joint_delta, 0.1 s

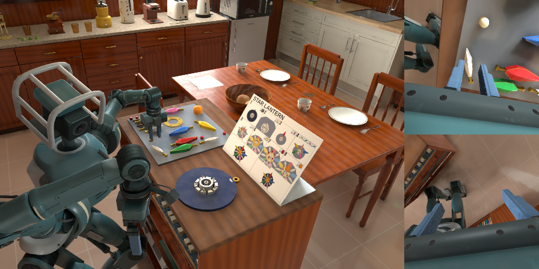R joints 1 133 26 97 -42 105 -157, 330 -349 280, 0 0 -100, 0 -100 0, 110. L joints 150 94 -121 135 -70 113 -12, 258 355 84, 0 0 -100, 85 53 0, 28. Torso joints 253. Base. Camera 470 -877 911, 0 83 -55, 100 1 2

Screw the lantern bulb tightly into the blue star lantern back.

R501499499503499498501500 L386534614501484519506500 T501
